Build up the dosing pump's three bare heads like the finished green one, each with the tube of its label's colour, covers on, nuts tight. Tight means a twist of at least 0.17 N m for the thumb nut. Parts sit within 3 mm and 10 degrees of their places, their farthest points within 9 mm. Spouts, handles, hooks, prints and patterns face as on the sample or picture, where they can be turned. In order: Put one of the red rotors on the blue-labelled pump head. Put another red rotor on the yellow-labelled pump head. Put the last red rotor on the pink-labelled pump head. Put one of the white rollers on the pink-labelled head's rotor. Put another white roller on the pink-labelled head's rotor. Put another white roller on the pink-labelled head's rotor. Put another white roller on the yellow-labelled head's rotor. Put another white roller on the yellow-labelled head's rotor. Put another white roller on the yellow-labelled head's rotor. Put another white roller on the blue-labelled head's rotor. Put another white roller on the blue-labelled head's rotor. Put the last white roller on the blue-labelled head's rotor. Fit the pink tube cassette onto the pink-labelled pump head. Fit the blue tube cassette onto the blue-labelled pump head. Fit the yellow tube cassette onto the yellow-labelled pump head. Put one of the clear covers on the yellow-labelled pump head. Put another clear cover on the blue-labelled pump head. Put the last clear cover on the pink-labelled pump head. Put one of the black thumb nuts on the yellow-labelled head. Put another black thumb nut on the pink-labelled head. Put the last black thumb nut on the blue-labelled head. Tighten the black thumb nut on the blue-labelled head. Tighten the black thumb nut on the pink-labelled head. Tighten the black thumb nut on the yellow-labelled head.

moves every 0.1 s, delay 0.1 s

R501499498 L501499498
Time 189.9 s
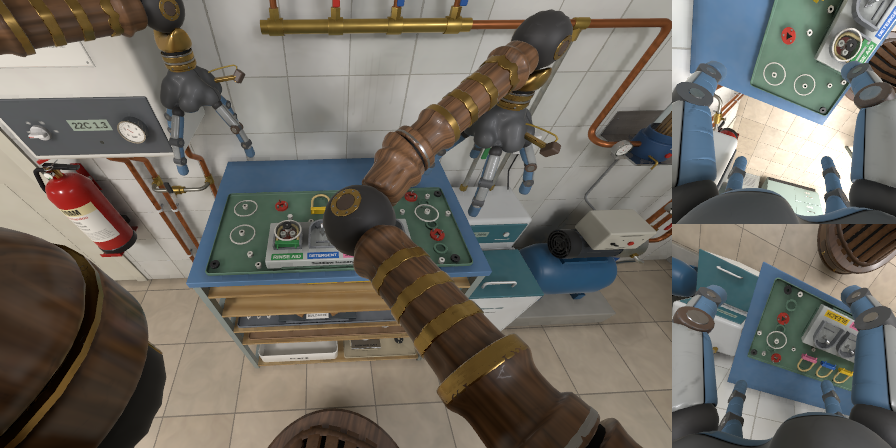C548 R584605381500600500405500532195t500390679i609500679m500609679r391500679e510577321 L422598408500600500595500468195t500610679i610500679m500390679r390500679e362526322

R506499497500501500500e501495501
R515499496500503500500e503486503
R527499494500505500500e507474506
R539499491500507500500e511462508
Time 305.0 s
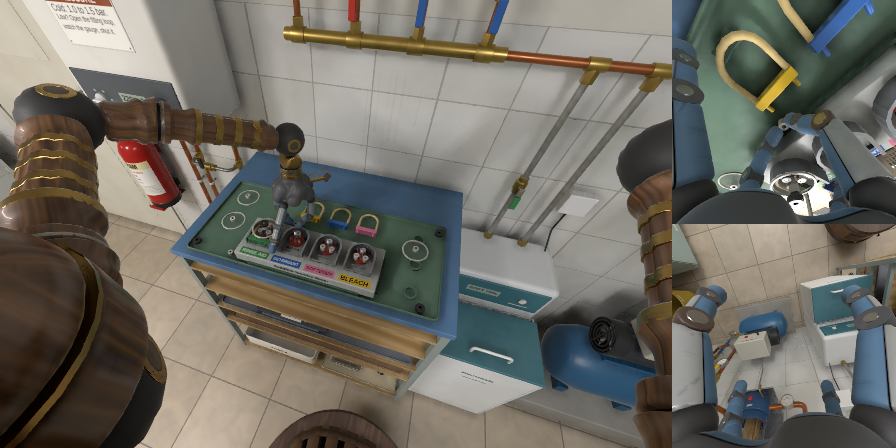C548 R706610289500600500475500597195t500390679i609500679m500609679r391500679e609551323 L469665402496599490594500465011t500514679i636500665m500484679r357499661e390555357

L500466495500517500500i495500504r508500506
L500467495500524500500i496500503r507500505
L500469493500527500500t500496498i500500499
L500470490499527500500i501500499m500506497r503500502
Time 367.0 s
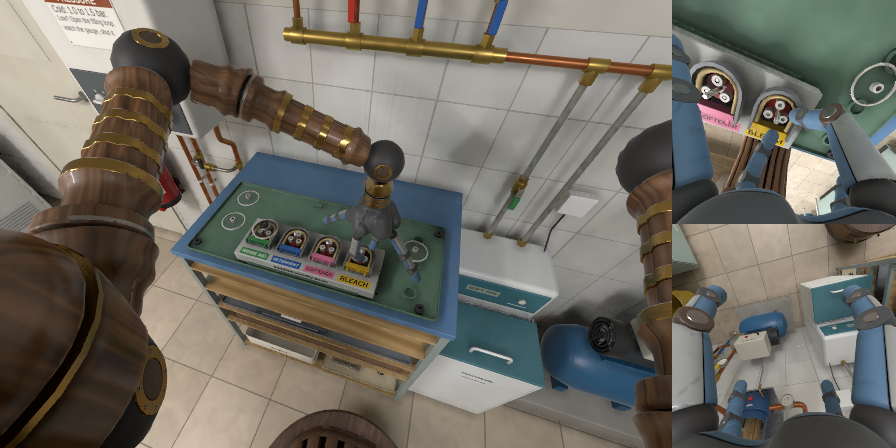C548 R706610289500600500475500597195t500390679i609500679m500609679r391500679e609552323 L524651364496600496565506576026t500523678i646500658m500477678r354500658e430540369

L546495516501500499500t500487495i497500502m500517492r505500504
L546499516502500499500t500502501i503500497m500498501r499500499
L544502515502500498500t500501501i505500496m500500501r499500500
L542506514502500498500t500508504i505500496m500489506r497500497
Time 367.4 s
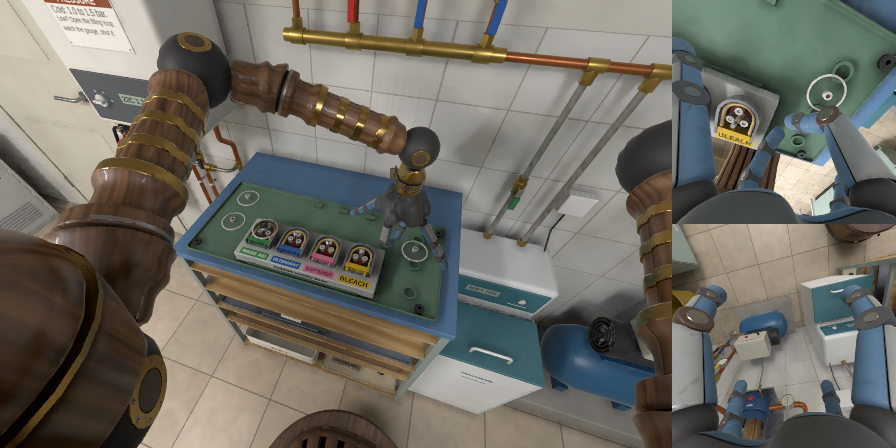C548 R706611289500600500475500597195t500390679i609500679m500609679r391500679e608552323 L543649370497600497565504576007t500515675i639500664m500488673r357500660e446543371

L536511512502500498500i505500496
L526516508502500498500i504500496r499500499
L515517505i503500497r497500497
L505513502i503500497r497500497
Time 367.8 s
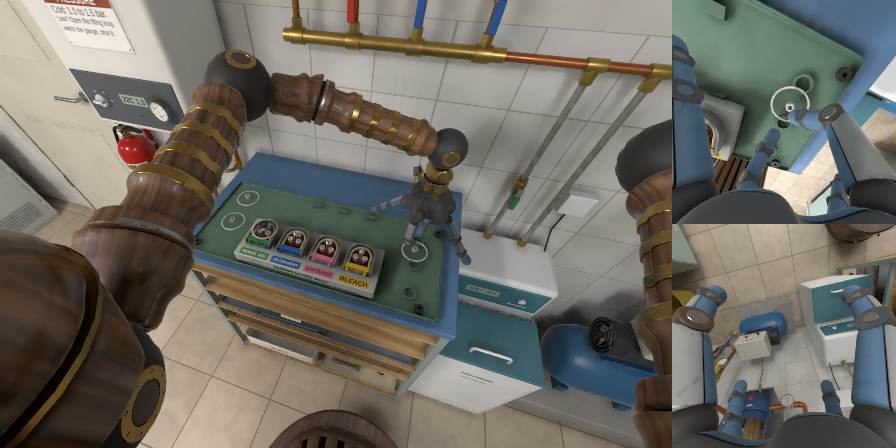C548 R706611288500600500475500597195t500390679i609500679m500609679r391500679e608552323 L559653376499600499565502576025t500523678i644500660m500478678r358500661e460549371

L499509500i504500496r496500496
L498504500r497500497
Lr497500497
Li503500497
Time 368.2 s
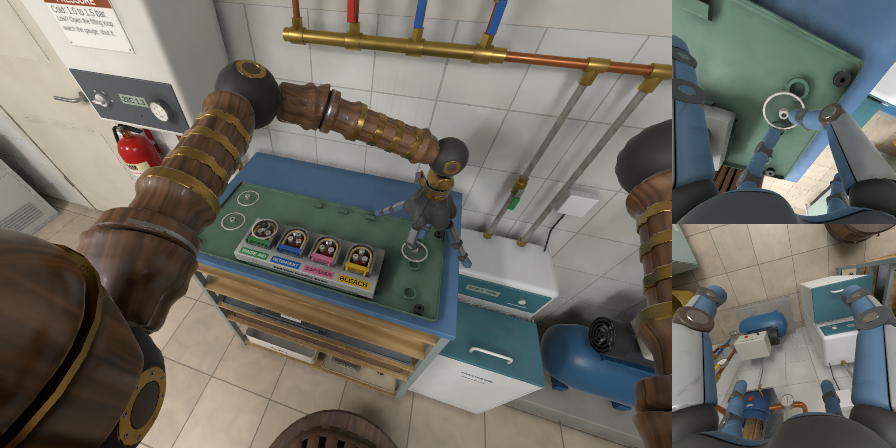C548 R706610288500600500475500597195t500390679i609500679m500609679r391500679e608552323 L561658376499600499565501576026t500523679i643500660m500478679r358500661e462552371

Lr497500497
Lr497500497
Li503500497r497500497
Lr497500497
Lr497500497
Li503500497r496500496
hold
L498499499i503500497r494500495
Li503500497
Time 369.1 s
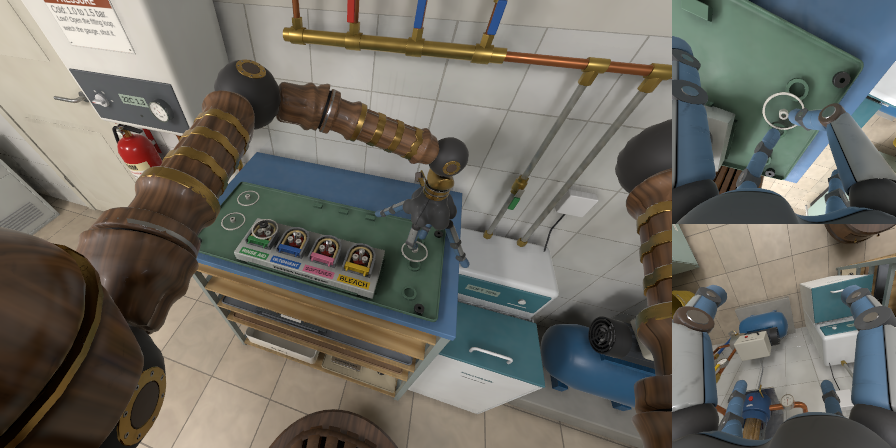C548 R706610288500600500475500597195t500390679i609500679m500609679r391500679e608552323 L561658376500600499565501576026t500523679i640500663m500478679r363500666e462552371

Li503500497
Li506500494r495500496
Lr495500496
Lr495500496
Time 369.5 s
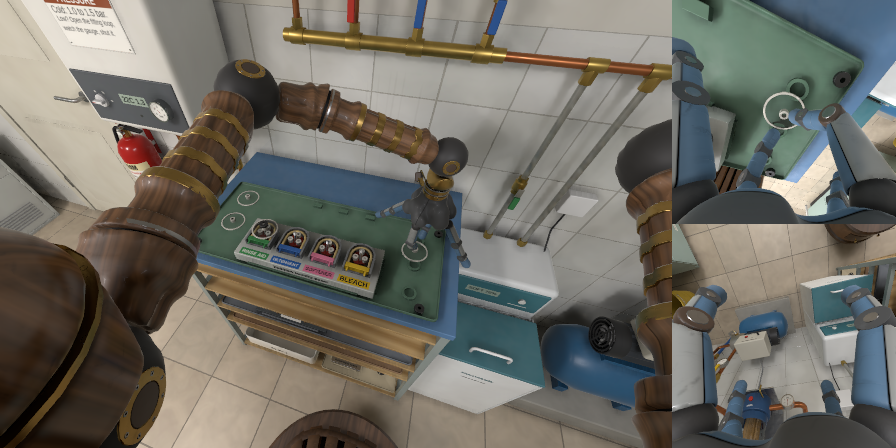C548 R706610288500600500475500597195t500390679i609500679m500609679r391500679e608552323 L560658376500600499565501576026t500523679i639500663m500478679r360500663e462552371

L499504499r495500496
L499511499501501500500
L498516498
L499517498
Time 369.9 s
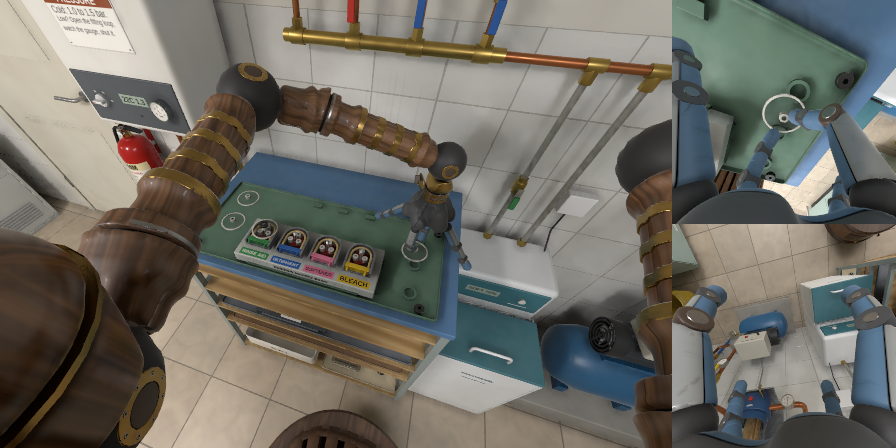C548 R706610288500600500475500597195t500390679i609500679m500609679r391500679e608552323 L560661376499600500566500575026t500523679i640500663m500478679r355500659e463553371

L499514499r498500498
L499510499
L499505499
Lr497500497
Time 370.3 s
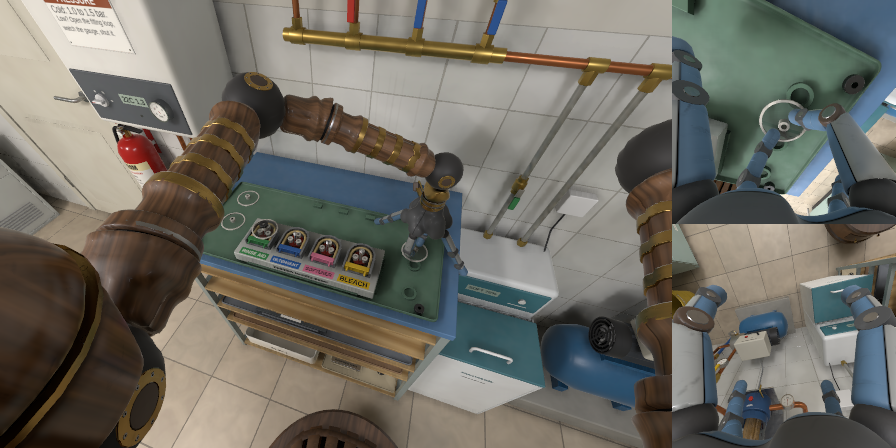C548 R706610288500600500475500597195t500390679i609500679m500609679r391500679e608552323 L561667376499600500566500575025t500523678i640500663m500478678r356500660e464556371

L498501499500500499500t500500501
hold
Lm500500501r498500498
Lt500495500m500504500
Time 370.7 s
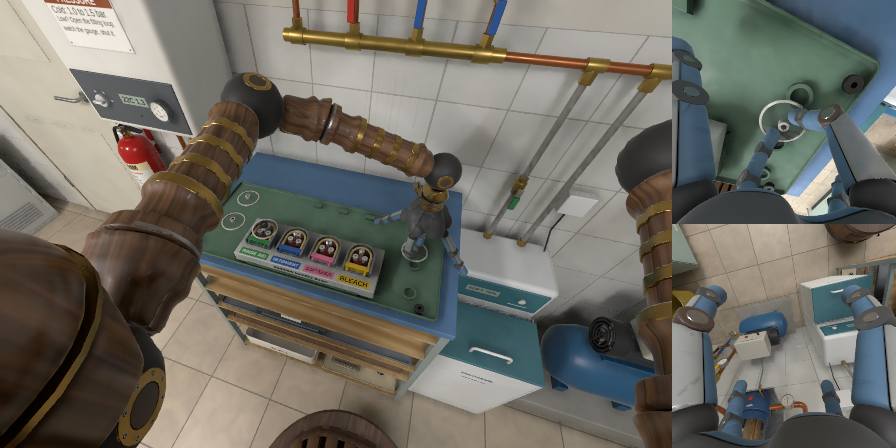C548 R706611289500600500475500597195t500390679i609500679m500609679r391500679e608552323 L561667376500600500566499575025t500522679i640500663m500478678r356500660e463557372

hold
Lt500495500m500505500
Lt500496500m500504500
Lm500504500
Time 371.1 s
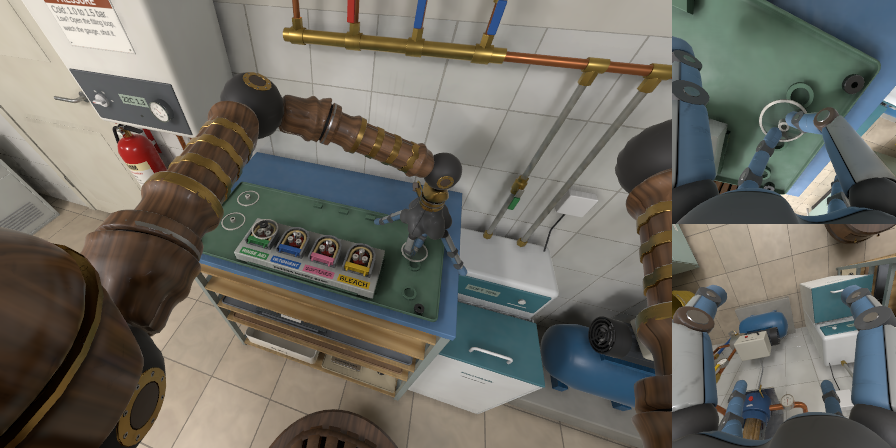C548 R706611289500600500475500597195t500390679i609500679m500609679r391500679e608552323 L560667376500600500566500575015t500517679i640500663m500482679r357500660e463557372

Lt500499499m500502499
Lt500495496i503500497m501509495r500500499
Lt500490494i499500501m501515491r504500503
Lt500489494i495500504m501516491r507500505
L499500499i494500504r506500505
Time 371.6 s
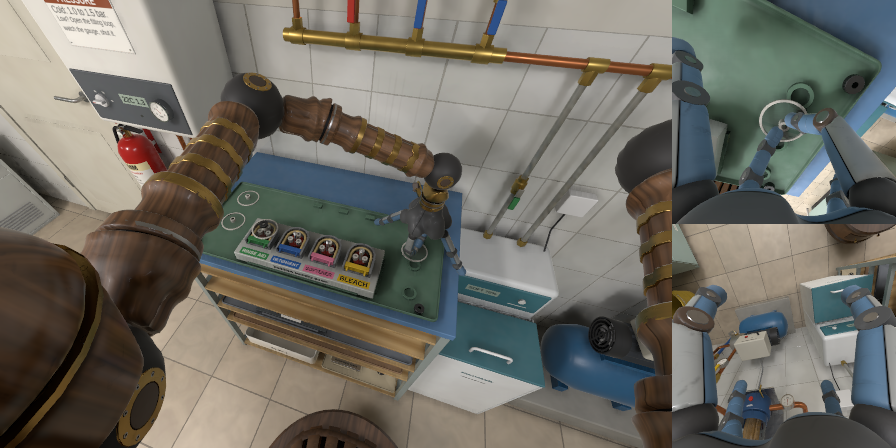C548 R706611289500600500475500597195t500390679i609500679m500609679r391500679e608552323 L560667376500600500566500575011t500515678i638500664m500484678r361500664e463557371

L499494499i494500504r504500503
L498485499i494500504r502500501
L494472498500501500500t500493496i492500505m500510494
L488462496500502500500t500497498i492500505m500505497r502500501
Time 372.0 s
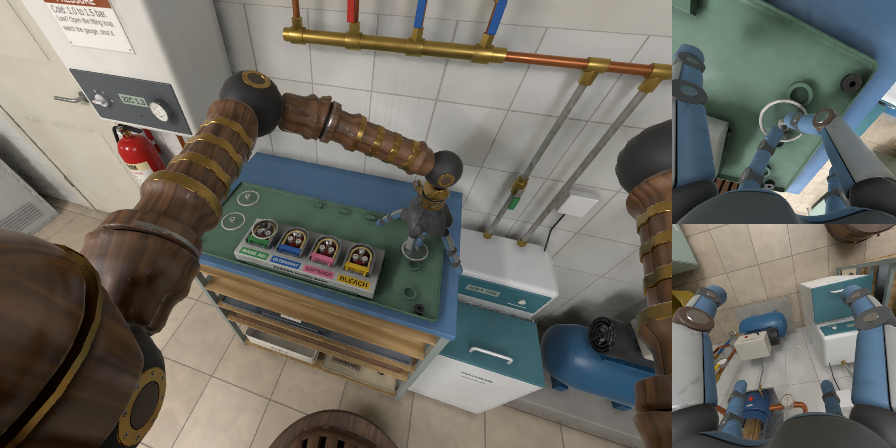C548 R706611288500600500475500597195t500390679i609500679m500609679r391500679e608552323 L560664376500600500566500575010t500515678i631500669m500485678r369500670e463555371

L475462492500503500500t500496498m500506497r504500502
L463468489500503500500t500495497i496500502m500508496r505500503
L454479488500504500500t500493497m500510495r505500503
L450489487499504500500t500492496i497500501m500511494r505500503
